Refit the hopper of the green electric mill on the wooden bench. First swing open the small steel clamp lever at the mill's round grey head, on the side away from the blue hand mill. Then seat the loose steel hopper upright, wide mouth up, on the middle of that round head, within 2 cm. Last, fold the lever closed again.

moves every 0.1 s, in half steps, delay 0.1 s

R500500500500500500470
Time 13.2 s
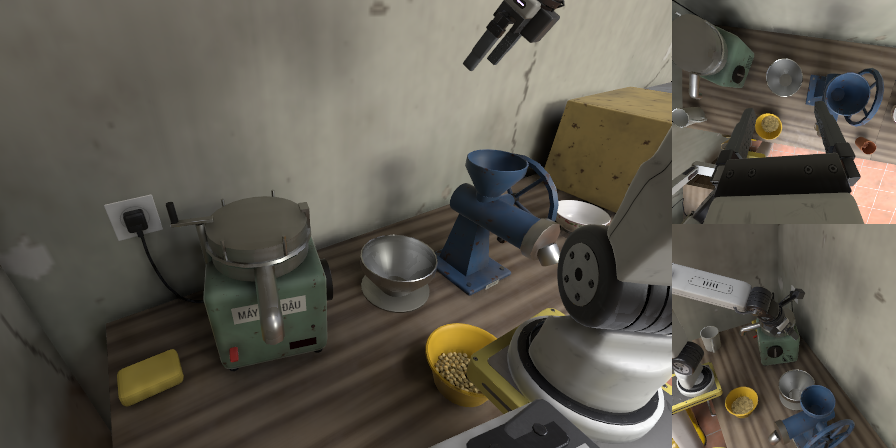C533 R549519394462585537570501571068

R485506501500498500500
R462514500501494497500
R434526499504490494500
R412534496506486492500
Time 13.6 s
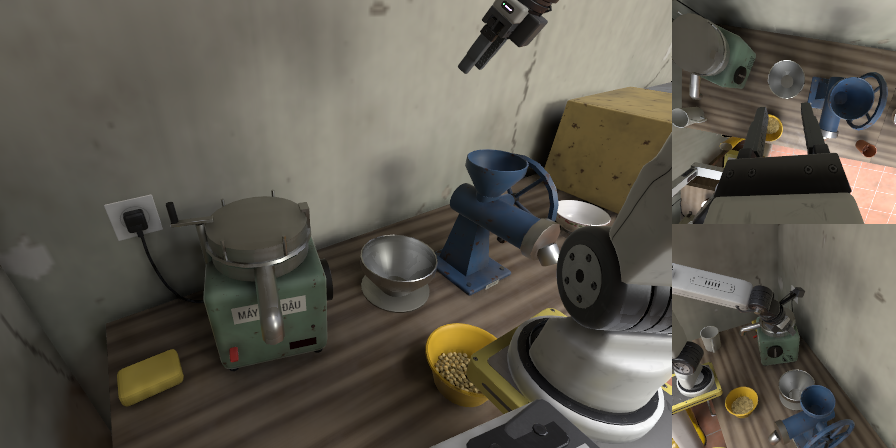C533 R544521394462585536568499573038

R399538495506482492500
R394540492507480489500
R391540491509480489500
R392540486509480489500
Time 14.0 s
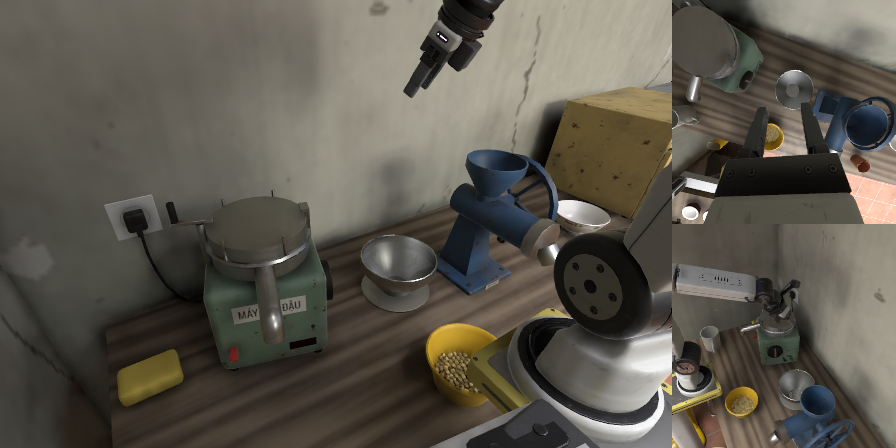C533 R523529393464586536558491581038

R393538484508478487500
R392536480508476487500
R391536478510474486500
R394536475509474484500
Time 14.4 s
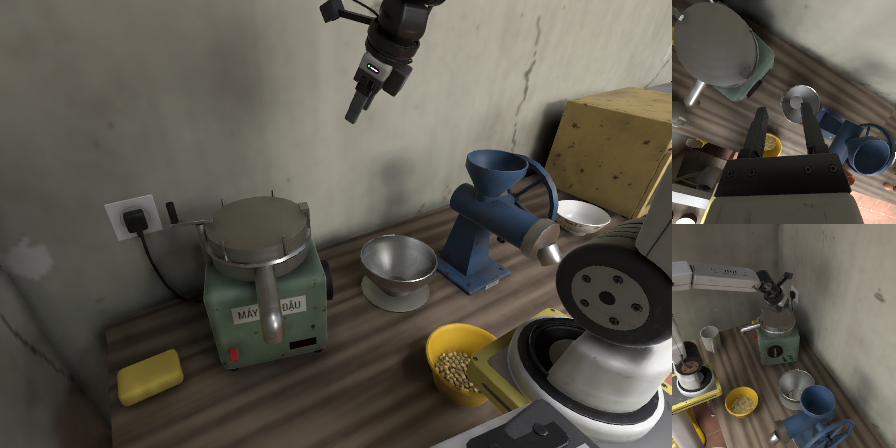C533 R500537389466587536543481588038

R395534471509472484500
R394532469511472482500
R395530466512470481500
R398530461512468481500
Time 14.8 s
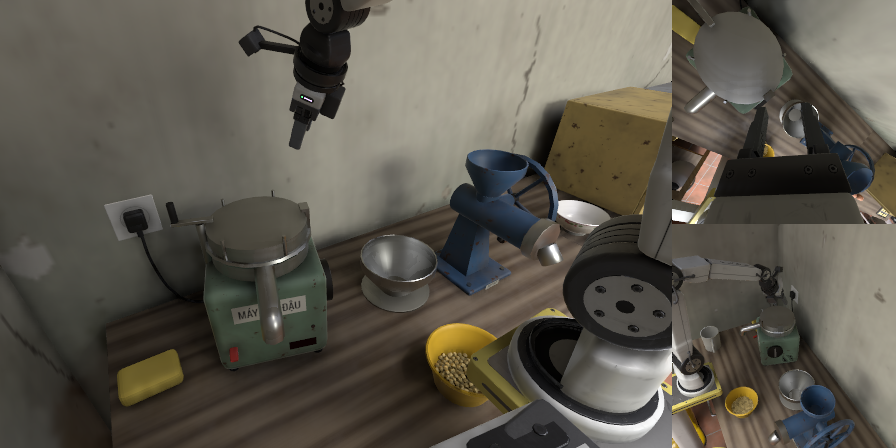C533 R478544383471589536521469593038

R401528458512468481500
R401528458512470479500
R401526458512470479500
R403526457512468479500
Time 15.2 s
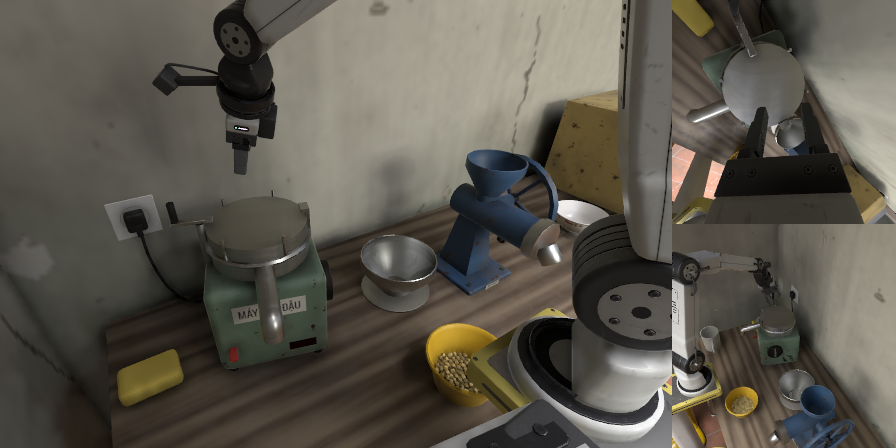C533 R457550374476589538495460591038

R404528461512468481500
R405534465512470481500
R421546479511476483500
R443560500507484489500
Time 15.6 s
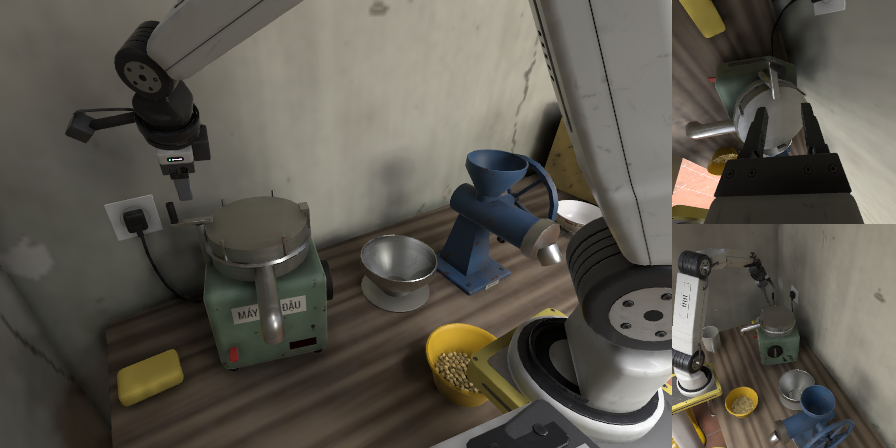C533 R437557366480589541469454584038

R466562518502492495500
R481554524
R491536518
R497520510
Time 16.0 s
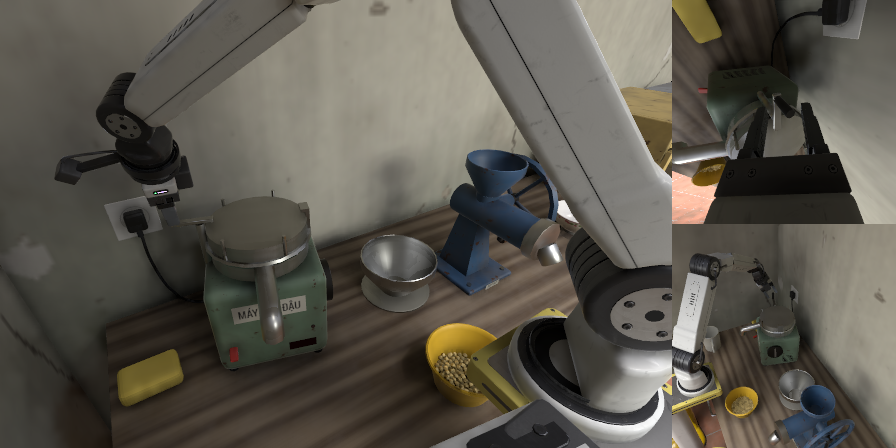C533 R430569369482589542463454581038

hold
hold
R502500499
R504508492501500502500
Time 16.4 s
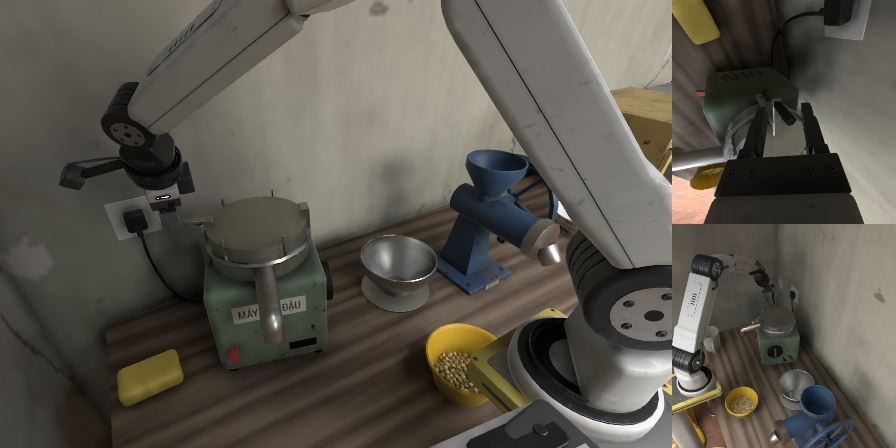C533 R430570370481589542463454581038

R507516485501498502500
R511516477500488500500
R516514471498476501500
R522514465497466499500
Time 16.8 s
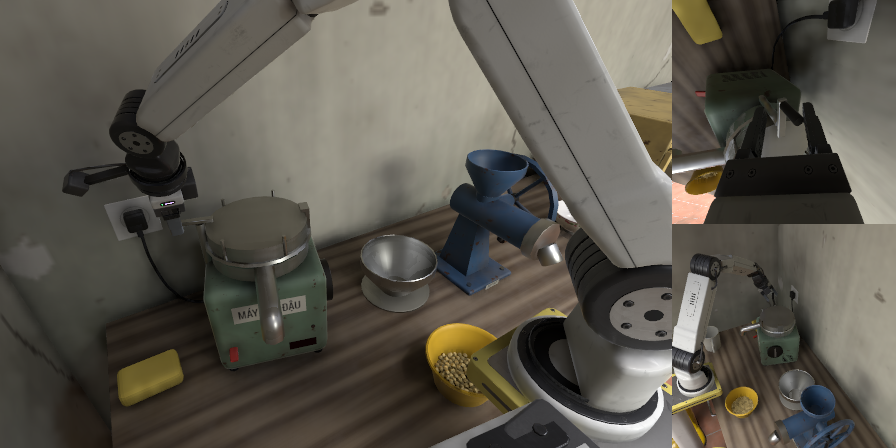C533 R431572368477588542460452578042

R527514468499462496500
R533514472499462496500
R536514475499462496506
R540514480498462494500
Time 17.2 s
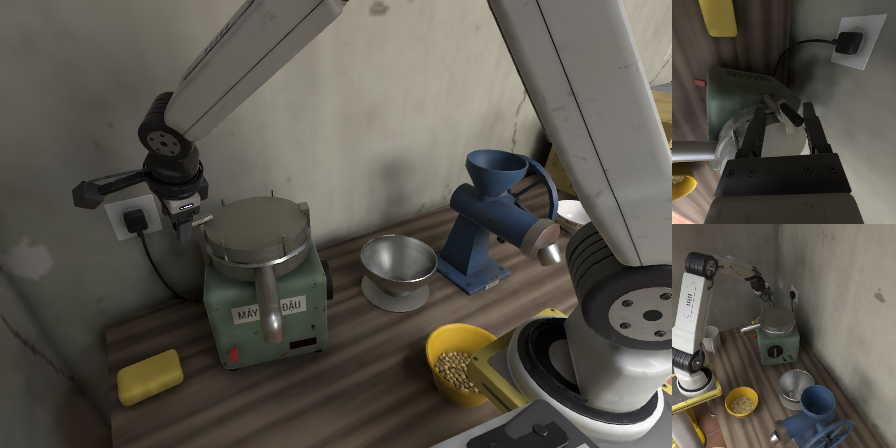C533 R434572364466587534441451564042

R541514484498462494500
R541514490498464494500
R540514495498468494500
R537514496498478494500
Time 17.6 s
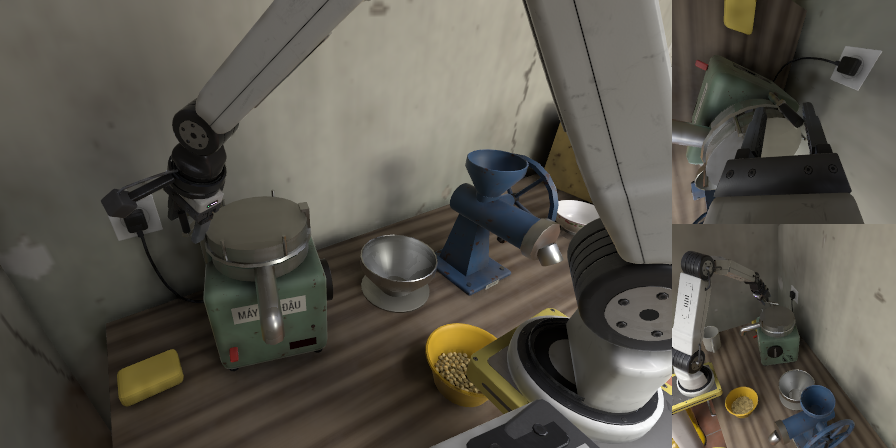C533 R438572362458587525425451545042

R529516498498488494500
R523516499498494494500
hold
hold
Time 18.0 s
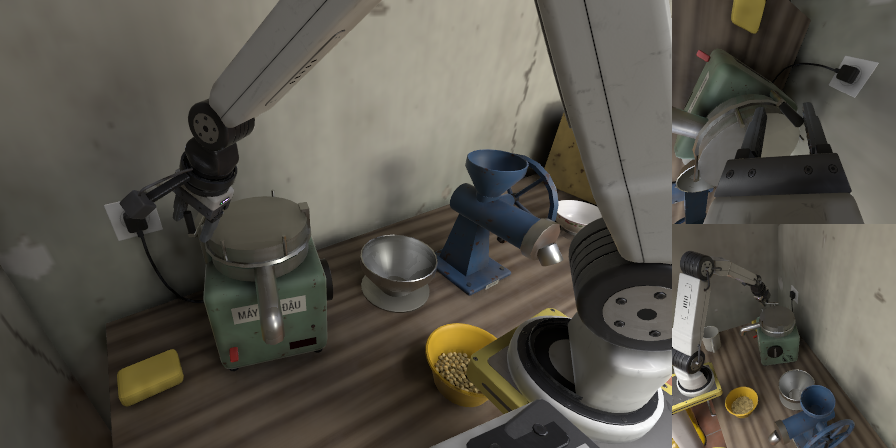C533 R440571362456587521421451537042

hold
R513498500
R511482501496502495510
R518464498
R527452497498502501500
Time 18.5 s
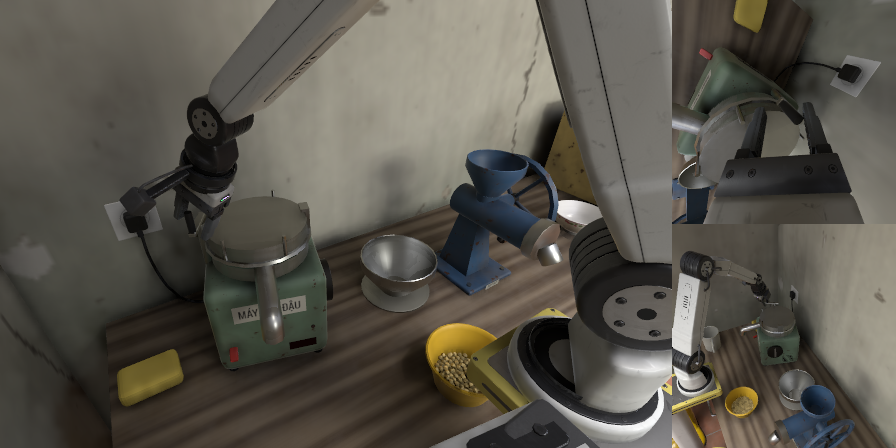C533 R441570362458589520420454538051

R554466505496502501500
R580484517494500502500
R596500528495498504490
R601512535495496504500
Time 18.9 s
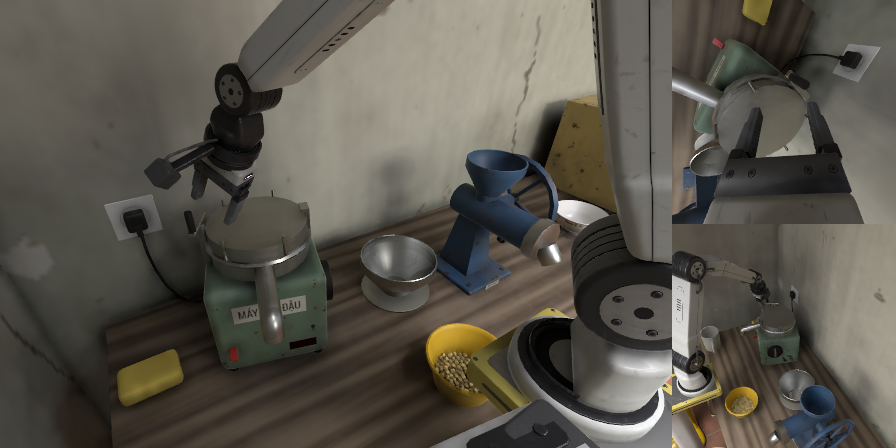C533 R452563363457589518421454540052

R602518537495496504500
R602518537494496502500
R603522535494496502500
R602526533494498502500
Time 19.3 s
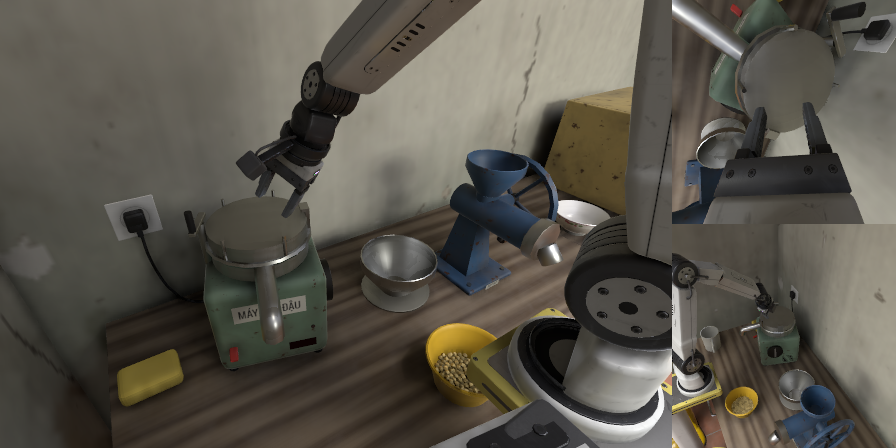C533 R473566371454588513421453540042

R600534531494502502500
R599540530496504501500
R598548528496506499500
R596552526497510499500
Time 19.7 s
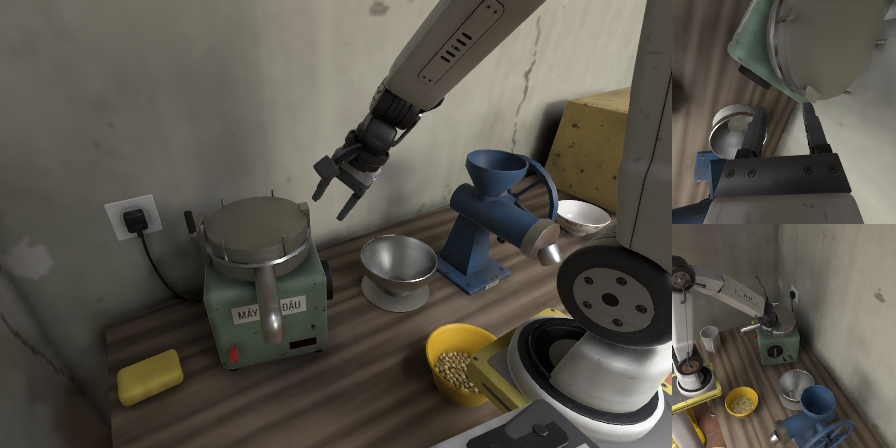C533 R494573377453587510423453543042

R593556523497512499500
R591560519497514499500
R589564520499516498500
R589568518499516496500
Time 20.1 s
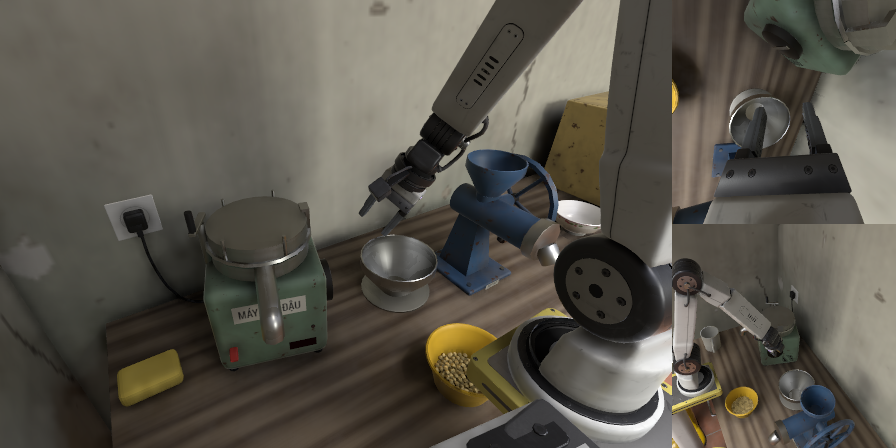C533 R514584382454588512427454550042

R586570517499518496500
R586572515499518496500
R582574512499520496500
R578572511501520496500
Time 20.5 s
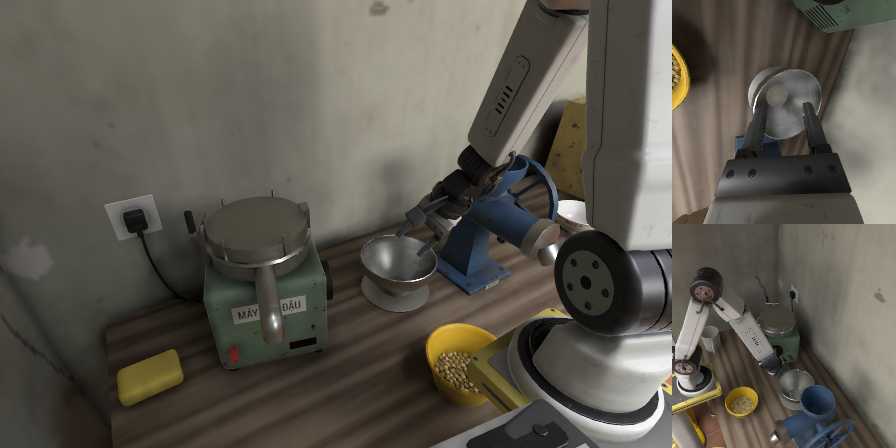C533 R532599386457589517433456560042

R565562510501518496500
R549548508499514496500
R529530505
R513514502
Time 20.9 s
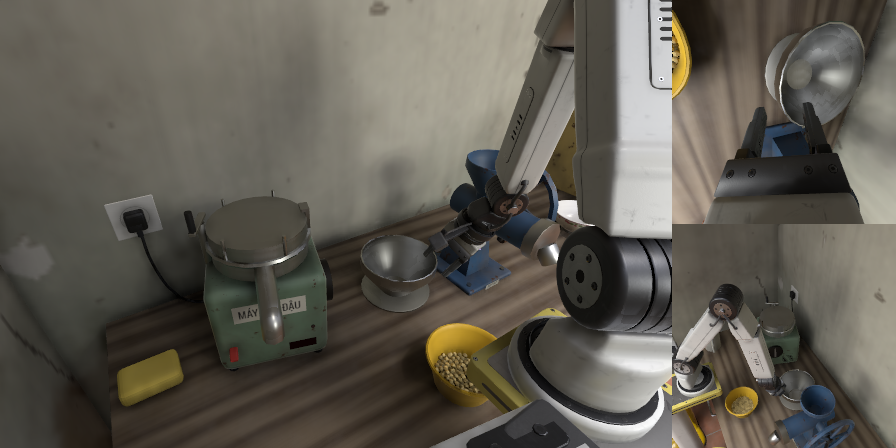C533 R546612388462590521440458568042

hold
hold
hold
R495514504502502499500
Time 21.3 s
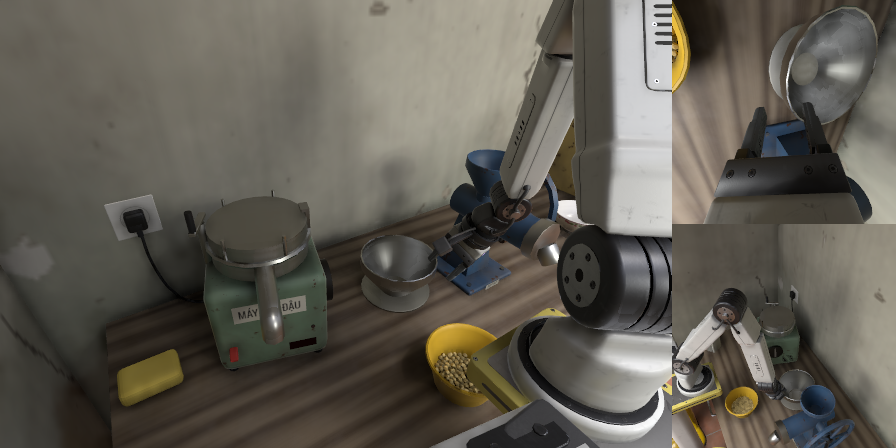C533 R547614388462590522441458569042

R488532508
R481546513
R477554514
R478556516
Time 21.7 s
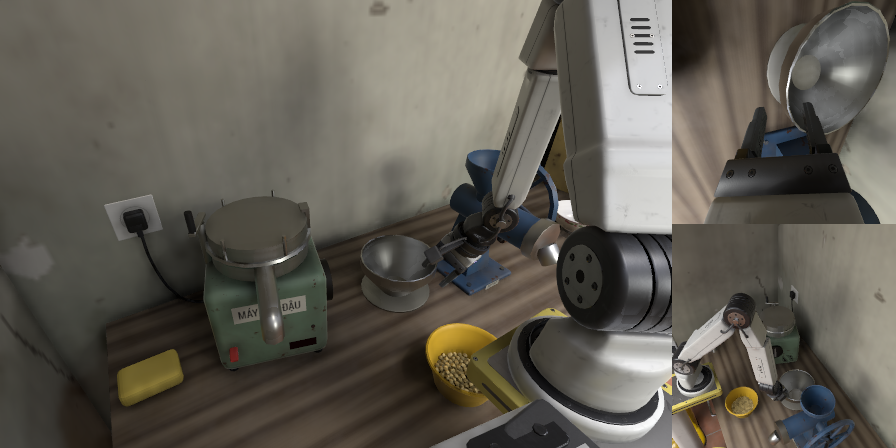C533 R545621390463590523441458569042

R480554515
R483544512
R487532506
R493516504
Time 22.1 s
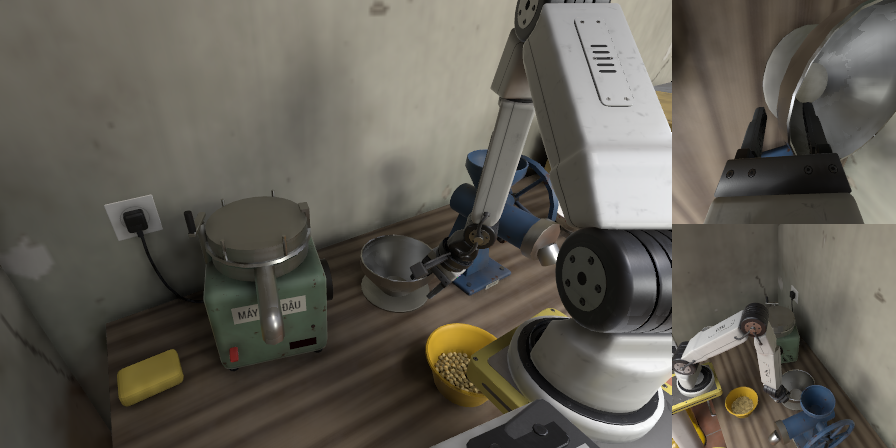C533 R541631393463590523441458569042

hold
hold
R500500500499500498460
R500500500499500498460
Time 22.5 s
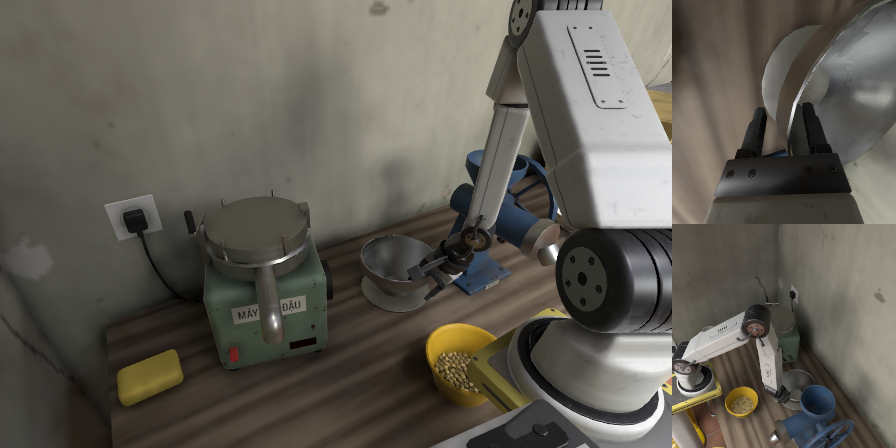C533 R540632393463590523441458569042

R500502500500500500460
R500502500500500500480
R500502500
hold
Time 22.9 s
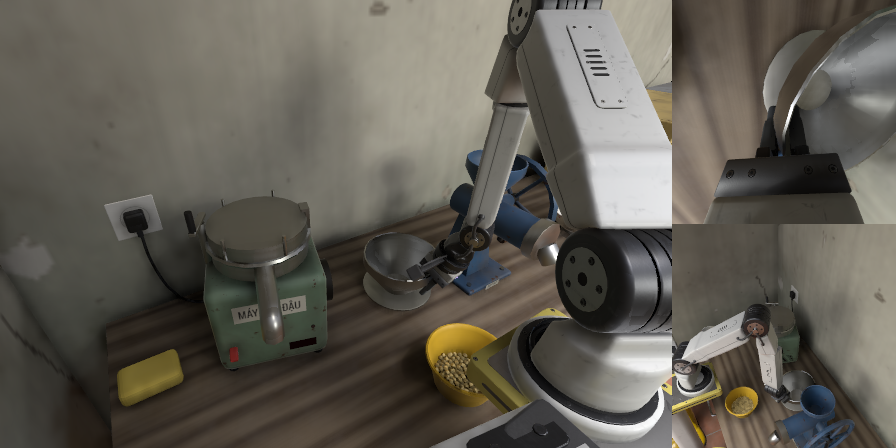C533 R540632393464590522441459569011

hold
hold
R499478496
R494452496
R485420494503498503500
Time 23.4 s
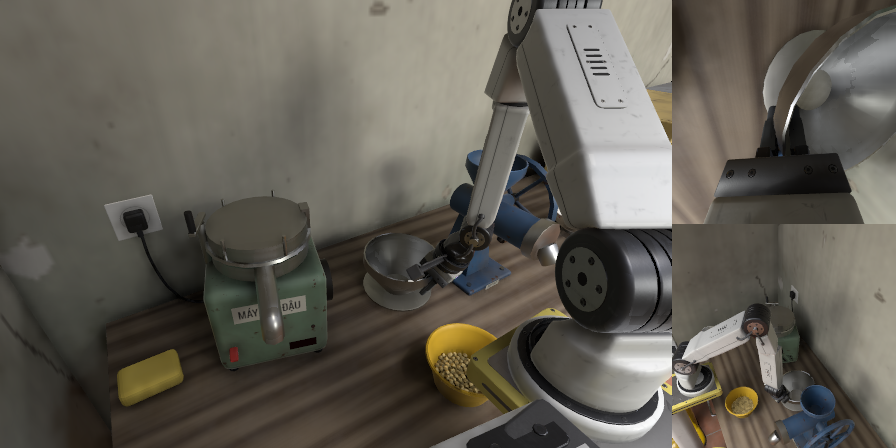C533 R540631393464591521441460570011

R478398491501496504500
R475390488501496504500
R475390488501496504500
R474392486501496504500
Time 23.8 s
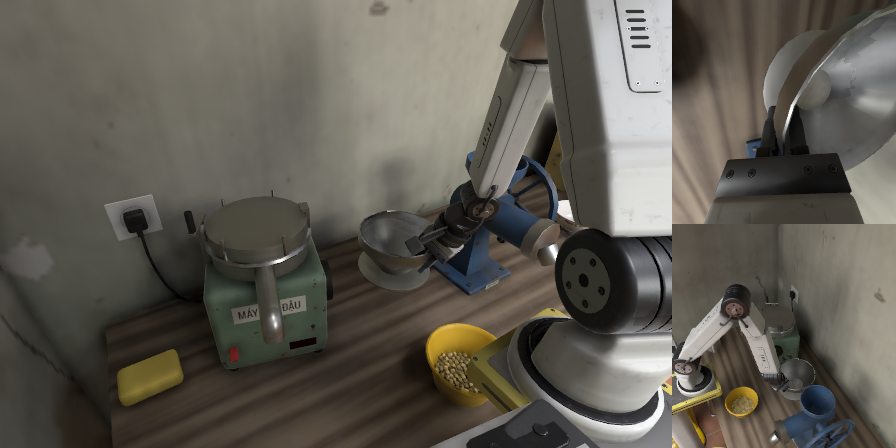C533 R536613391463590521439459568011

R475390488501496504500
R473390488499496504500
R472388486
R469388483501498502500
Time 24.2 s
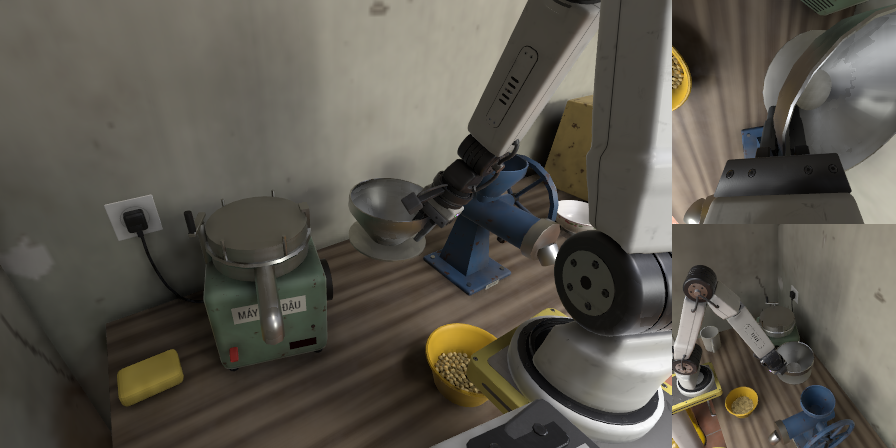C533 R531591388460590519438459567011

R462390481501498504500
R449398480499498504500
R435408476499500504500
R422424470500502506500
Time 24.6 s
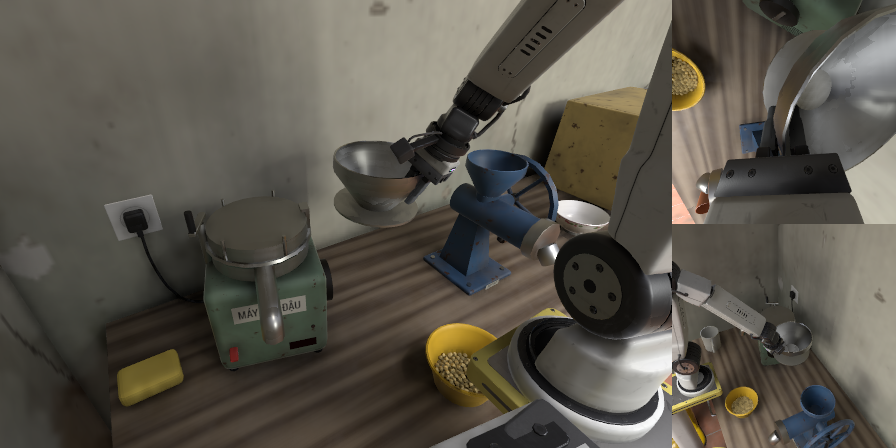C533 R522569384459590517437459566011

R410440465498504507500
R401458464498506507500
R395474464498508507500
R394486462498510507500
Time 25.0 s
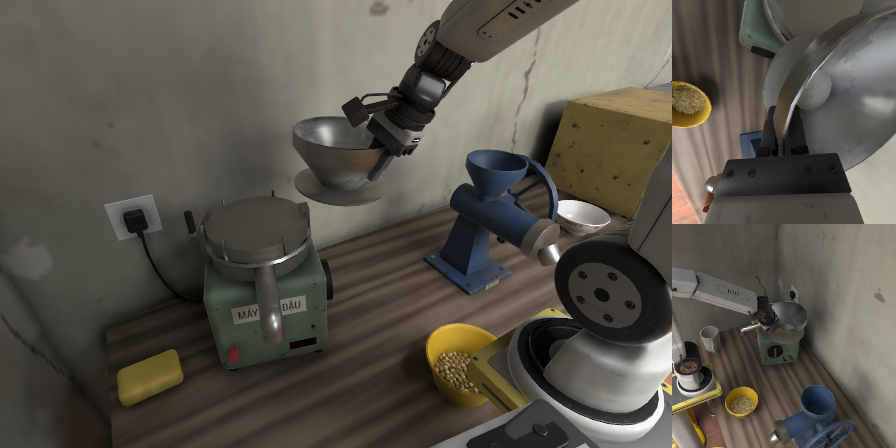C533 R504556377458589516439459568011

R392496461498510507500
R392500463498508507500
R397502465500508506500
R414500472500508506500
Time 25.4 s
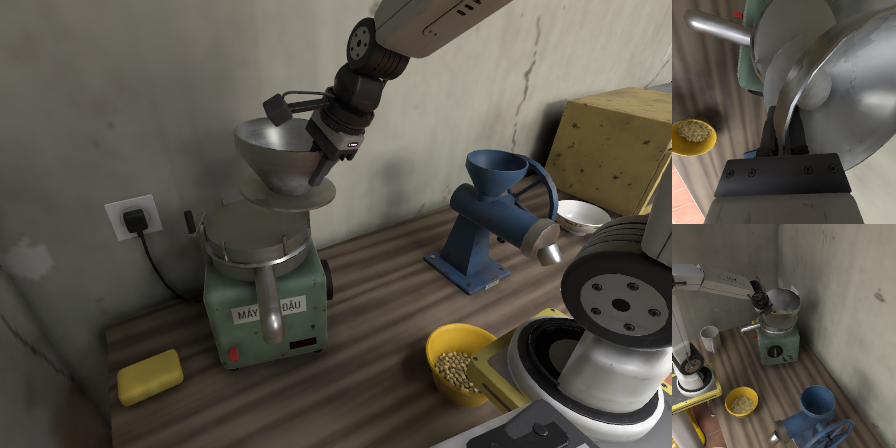C533 R482555368456588516445459573011

R436500480500506506500
R463498490
R484498497
hold
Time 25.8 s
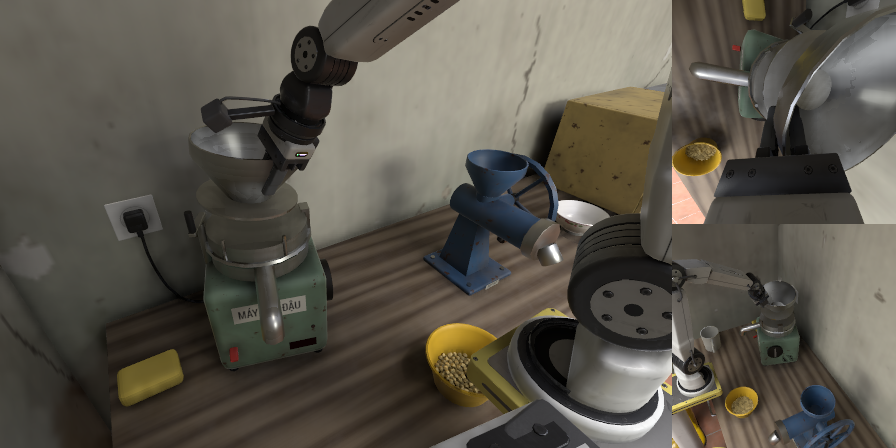C533 R468556364455587517449459575011

R500498500
hold
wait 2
R502514499503502503500
R502532499
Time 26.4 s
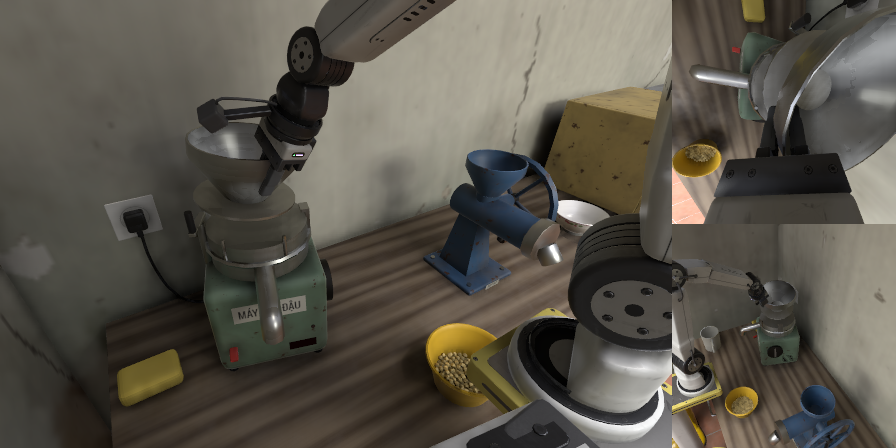C533 R468556364454587518449458575011

R502538499503500503500
R502530499
R500520500
R503514501
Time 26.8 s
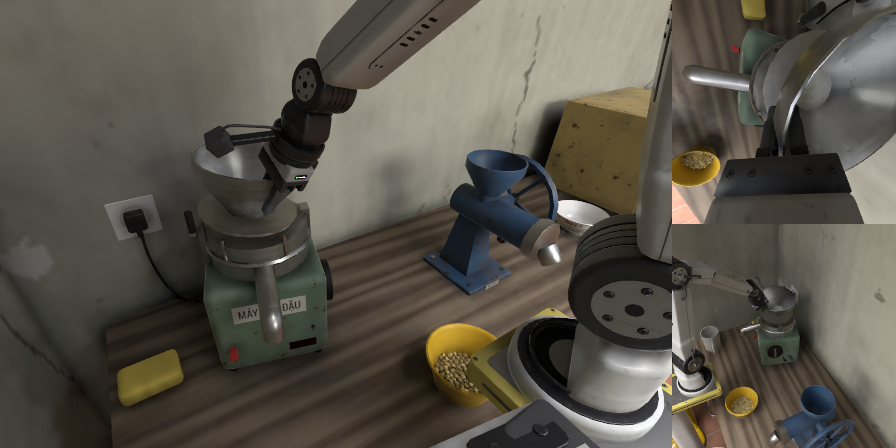C533 R468563363453587518450457575011

R505506502
R511502502
R516502503500500500500
R520502504
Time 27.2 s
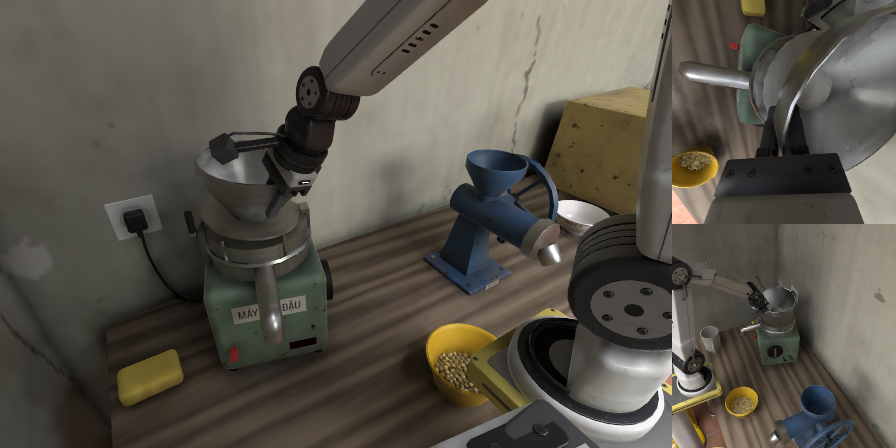C533 R469564364453586519450456575011

R511504501502500493500
R499506498502500489500
R495508498503502484500
R493508498504502486500
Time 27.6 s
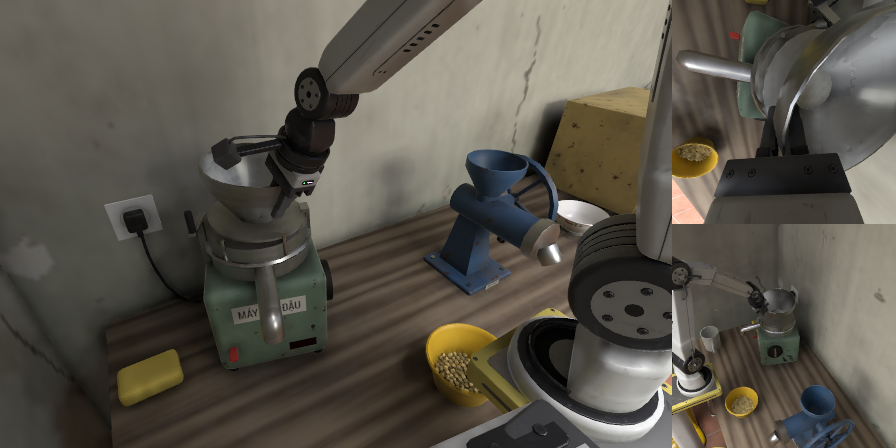C533 R471565364459589521446458573011

R493506498502502489500
R496504499502502493500
hold
R497502499
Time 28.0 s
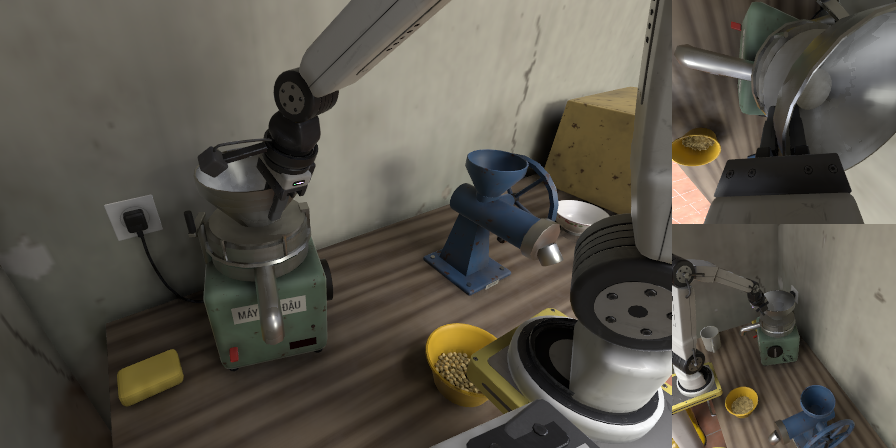C533 R470566364467592522444462574011

hold
hold
R498502501
R500498500
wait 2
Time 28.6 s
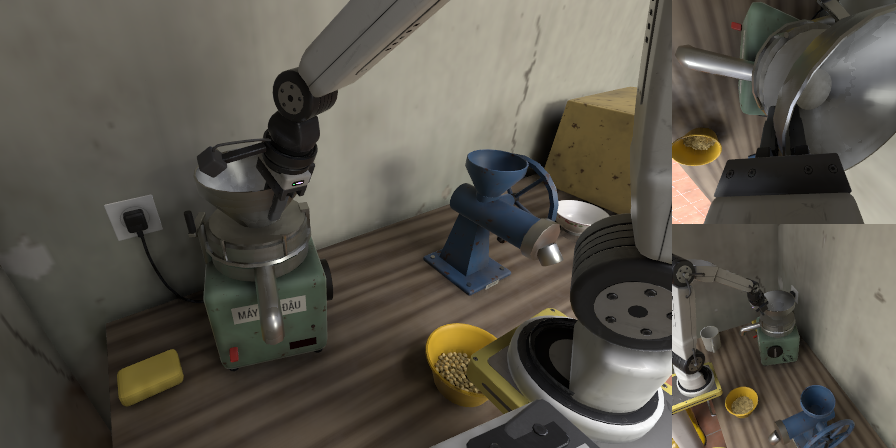C533 R470566364467592522444462574011

hold
R500498500
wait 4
R500500500500500500525
R498502501
hold
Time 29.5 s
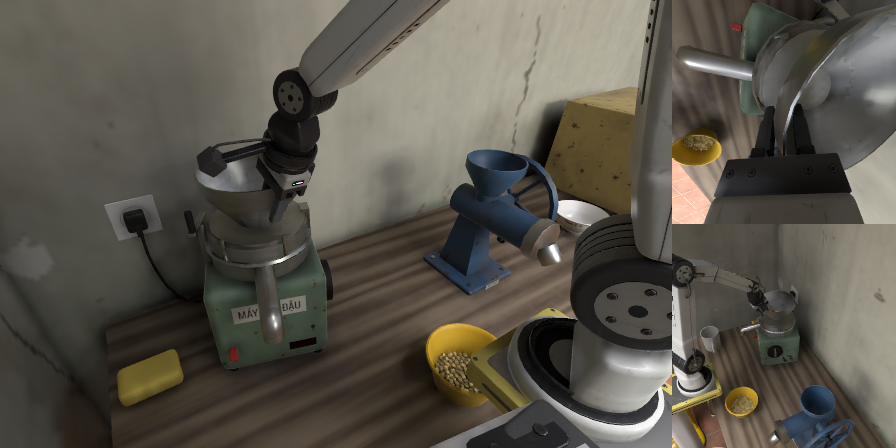C533 R470566364467592522444462574030

hold
R504490499
R512468492
R513444483503496497500
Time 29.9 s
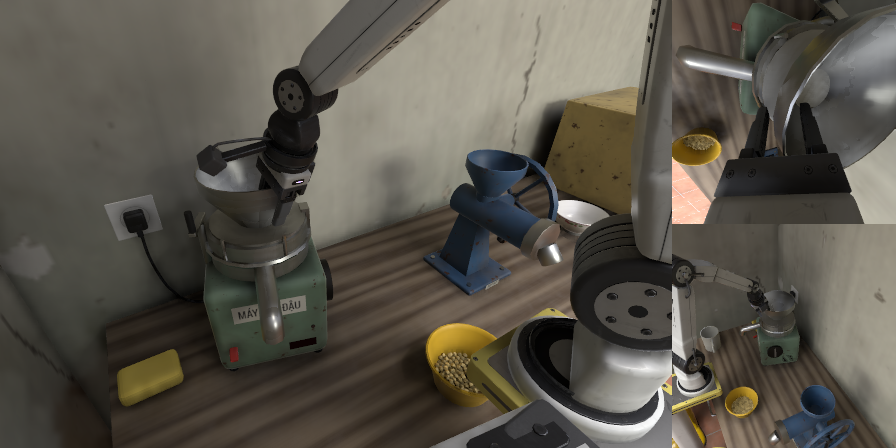C533 R470565364467592522444462574036

R505430473508492493500
R488440466515486488500
R466466463521480482500
R450488466524478479500
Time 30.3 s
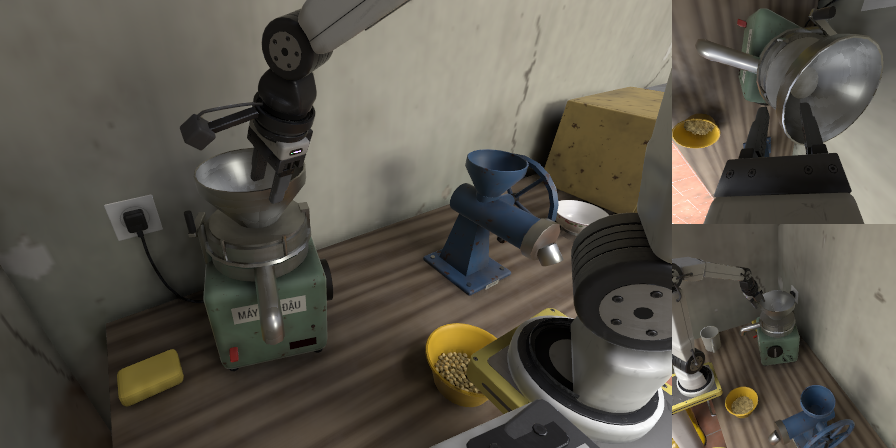C533 R470553358471592527436460566036

R444498473524476479500
R441502482522476478510
R440508491519476476500
R439514502517476475500
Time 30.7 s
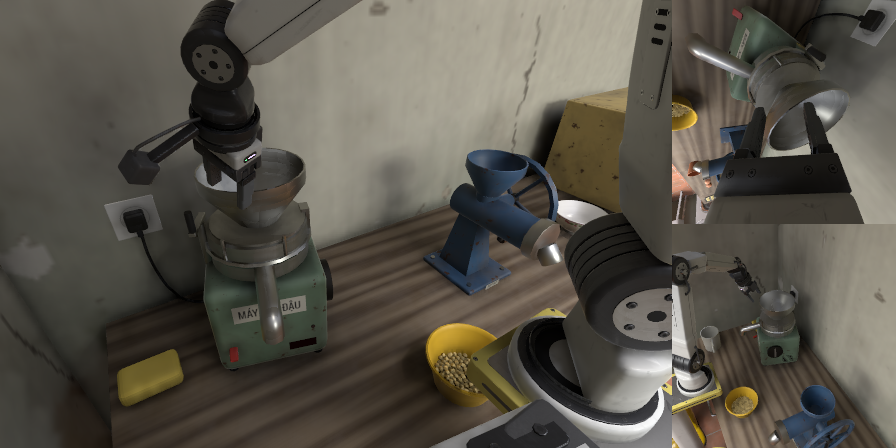C533 R458552353480590538420462547046

R440518510516476473500
R438522517514476474500
R438524523514474474500
R444532528512478475500
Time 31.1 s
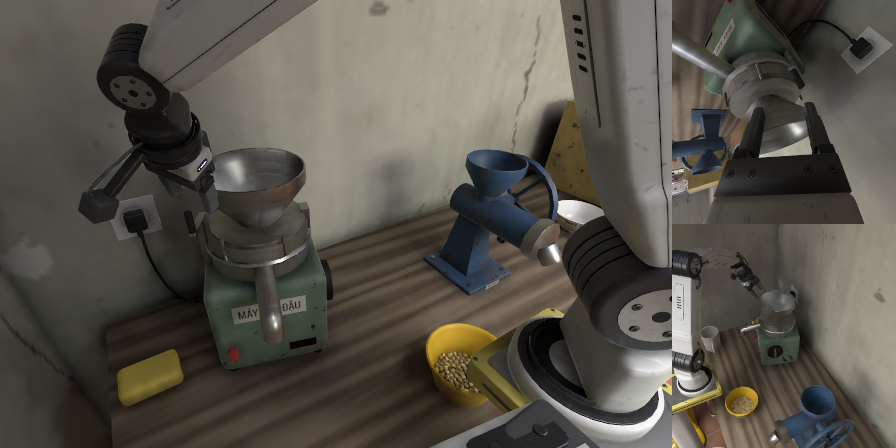C533 R445556355490588546408474528046

R454544533510482480500
R467548534506488487500
R483544531
R494532519501498497500
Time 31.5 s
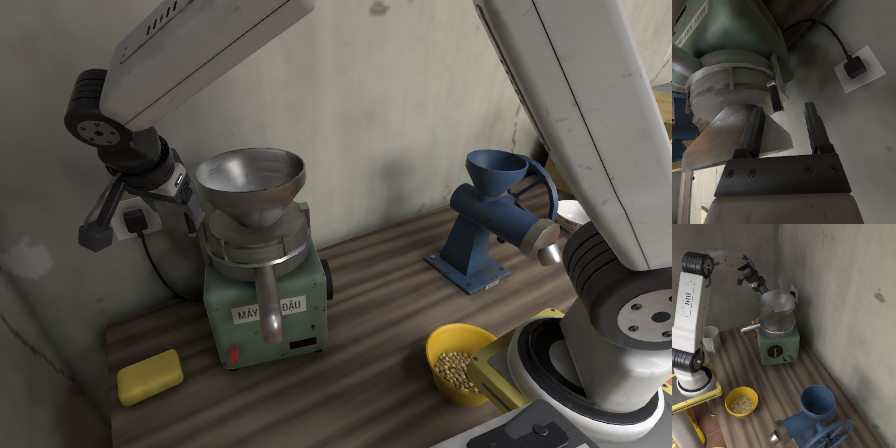C533 R437565362496586550402486516046

R499516509
R501504502
hold
hold
R494500500499502503500
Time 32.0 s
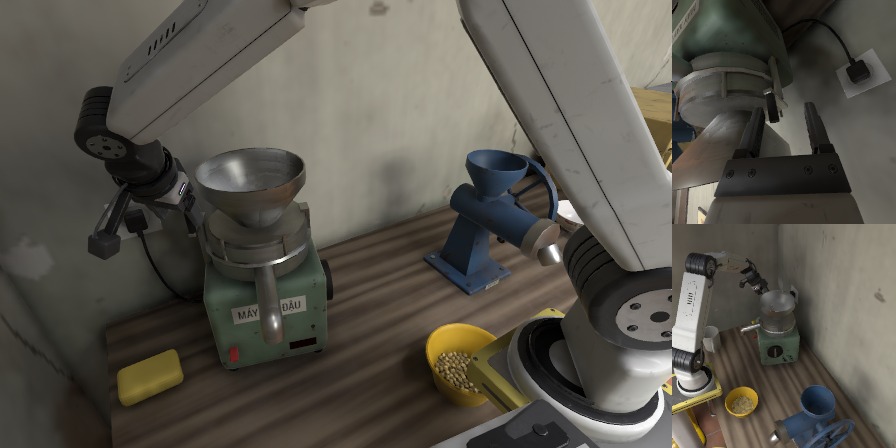C533 R436568364496586551402486516046

R483500500498504505500
R476500504497512510500
R469500508499522515500
R460500514499526522500
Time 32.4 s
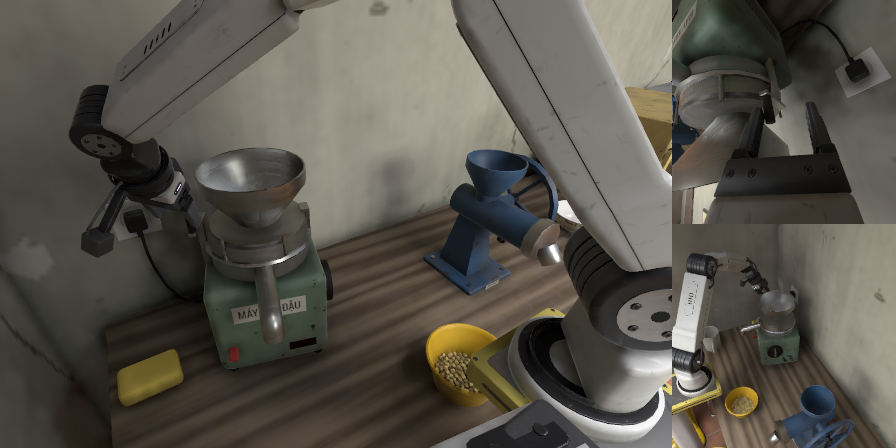C533 R435568364497587550403485520049

R458500521500526523500
R465500527500526525500
R472500529500528525507
R478498533501528527500
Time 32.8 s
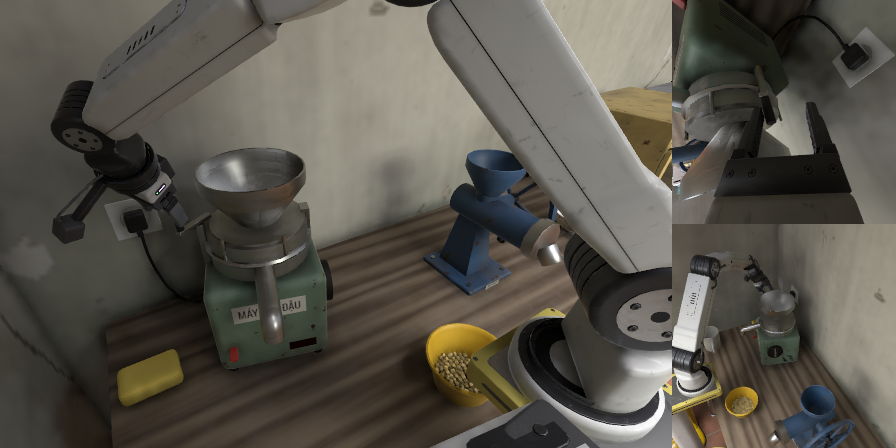C533 R430567366497587549412474540049

R481500536501528527500
R485500541501528527500
R489500542501528523500
R493498534504520518500
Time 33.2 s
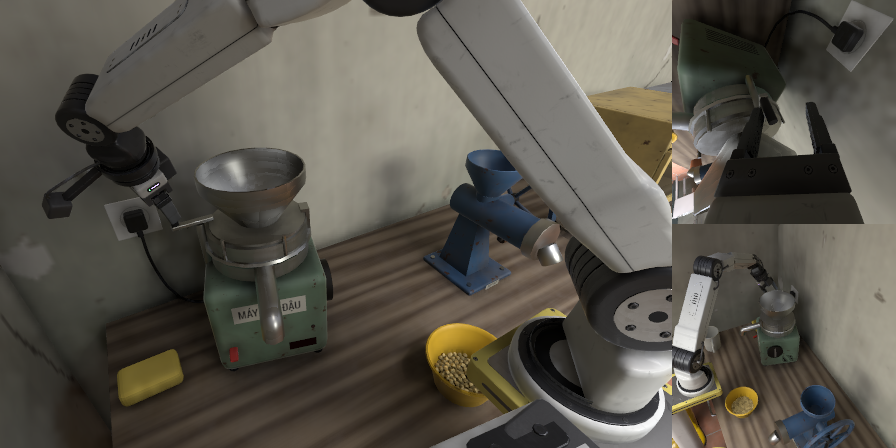C533 R427567370494588548428463559048

R495498527504512511500
R494500521504504507500
hold
hold
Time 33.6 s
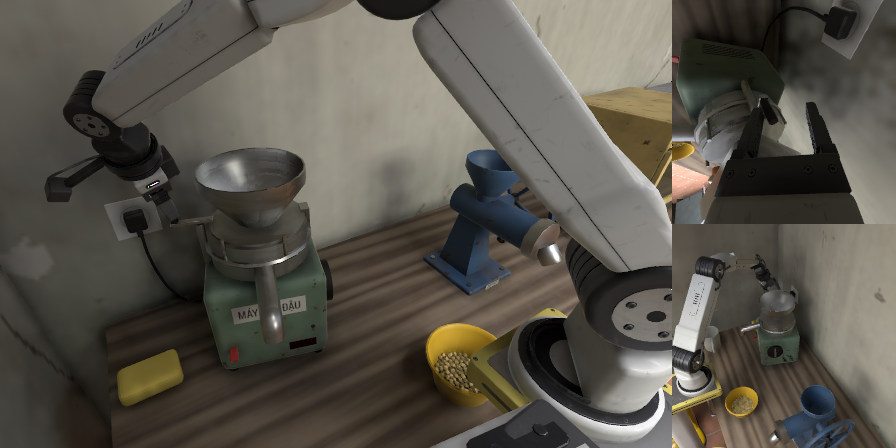C533 R427567372493588547438459567049

R502494506
R506488494
R509472482
R510458473502500499522
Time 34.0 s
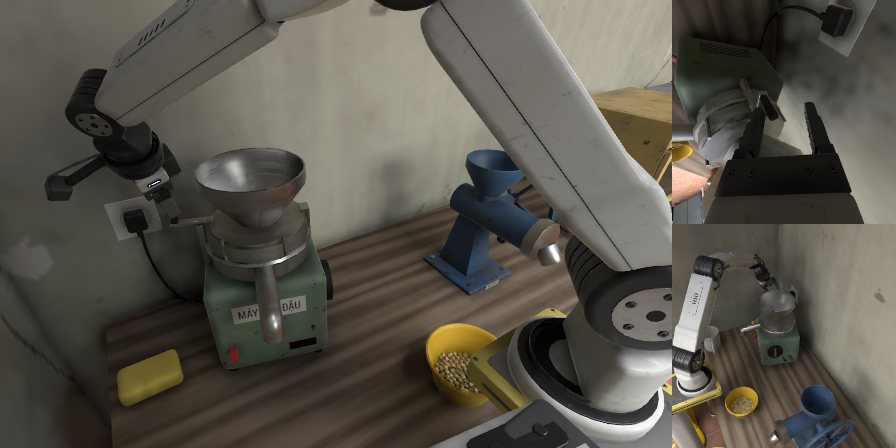C533 R428565371491587549438457565046

R518438473500500500500
R530424471
R544416474
R552416480
